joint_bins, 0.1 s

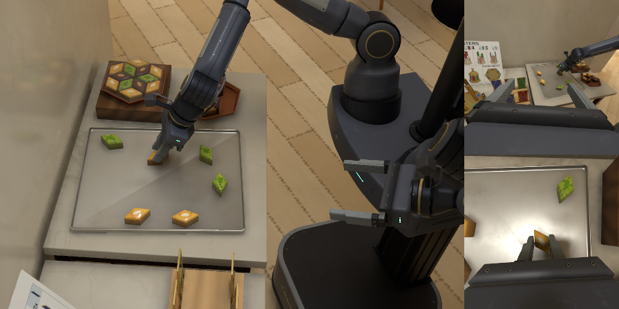R joints 17 60 36 87 87 -49 75, 628 -160 38, 44 -8 -89, -19 -98 0, 31. L joints 44 -12 -1 135 72 63 48, 368 257 304, 76 -57 -29, -59 -80 2, 110. Torso joints 534. Base. Camera 806 818 1104, -25 -63 -73, -95 30 6

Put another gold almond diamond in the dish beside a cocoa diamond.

129 123 130 131 132 127 124 62 128 128 128 128 128 128 128 255 128 128 128 128
